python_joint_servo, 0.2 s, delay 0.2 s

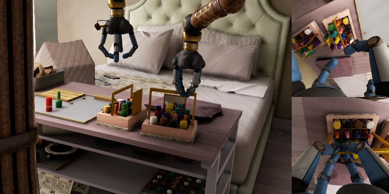R joints 50 71 -114 97 67 -69 -13, 631 -234 191, 0 2 -100, 36 93 2, 7, tips 0 -12 177, 12 -1 176, -2 14 177, -14 2 177. L joints 24 103 -132 118 77 -44 46, 543 68 298, 5 -7 -100, -64 76 -8, 30, tips 0 25 163, 146 0 157, -1 -25 163, -145 0 158. Torso joints 615. Base. Camera -594 -1002 553, 76 60 -26, 63 -77 6
right.servo_j([0.865, 1.242, -1.990, 1.701, 1.174, -1.208, -0.225])
right.gripper.move(0.007)
right.move_thumb(0.000, -0.012, 0.177)
right.move_index(0.012, -0.001, 0.176)
right.move_middle(-0.002, 0.014, 0.177)
right.move_ring(-0.014, 0.002, 0.177)
left.servo_j([0.412, 1.794, -2.296, 2.062, 1.339, -0.768, 0.808])
left.gripper.move(0.030)
left.move_thumb(0.000, 0.025, 0.163)
left.move_index(0.146, 0.000, 0.157)
left.move_middle(-0.001, -0.025, 0.163)
left.move_ring(-0.145, 0.000, 0.158)
torso.move(0.615)
base.move(0.000, 0.000, 0.000)

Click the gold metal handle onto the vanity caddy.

right.servo_j([0.864, 1.237, -1.992, 1.695, 1.170, -1.203, -0.227])
right.gripper.move(0.000)
right.move_thumb(-0.006, 0.016, 0.156)
right.move_index(-0.021, 0.020, 0.148)
right.move_middle(0.015, -0.026, 0.142)
right.move_ring(0.026, -0.019, 0.142)
left.move_thumb(0.000, 0.024, 0.162)
left.move_middle(-0.001, -0.024, 0.163)
left.move_ring(-0.146, 0.000, 0.158)
